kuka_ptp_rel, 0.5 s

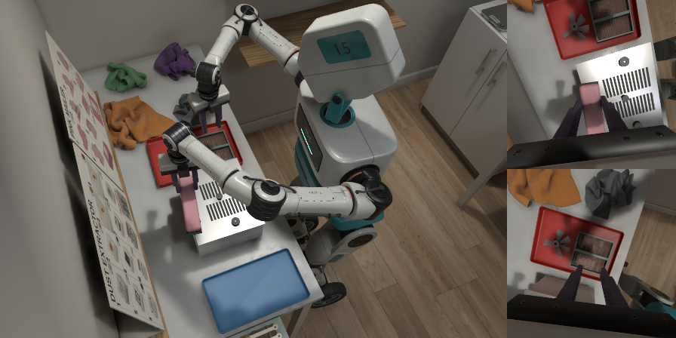R joints 109 60 -99 118 -78 92 134, 393 -262 173, 0 0 -100, -97 -22 0, 43. L joints 108 -1 -102 59 -69 90 -35, 523 -23 197, 0 0 -100, -100 4 0, 45. Torso joints 338. Base. Camera 541 709 1386, -17 -52 -84, -96 26 3

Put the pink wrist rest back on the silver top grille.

R: PTP_REL {A1 -0.04, A2 -0.04, A3 0.00, A4 -0.09, A5 -0.02, A6 -0.03, A7 -0.05}
L: PTP_REL {A1 -1.52, A2 -2.67, A3 -0.85, A4 -1.23, A5 -0.28, A6 -1.48, A7 7.15}
L: GRIP(35.3)
